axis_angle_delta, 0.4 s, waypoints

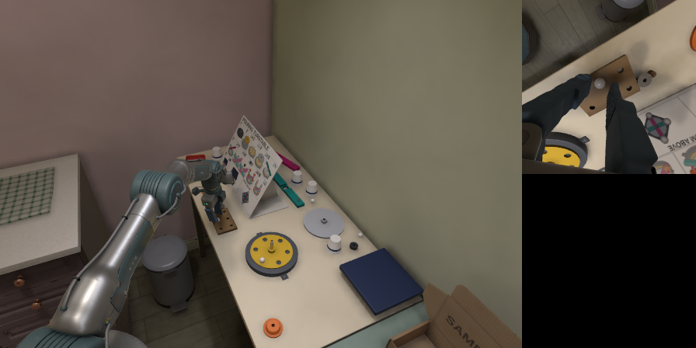R 317 721 51, 7 12 -99, 50 86 14, 29. Base. Camera 334 -298 1022, 13 78 -61, 99 -16 0

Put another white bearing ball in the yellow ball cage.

position: -0.1 -0.3 -2.5; rotation: 0.10 -0.24 0.97 0.7
base: 0.0 0.0 0.0
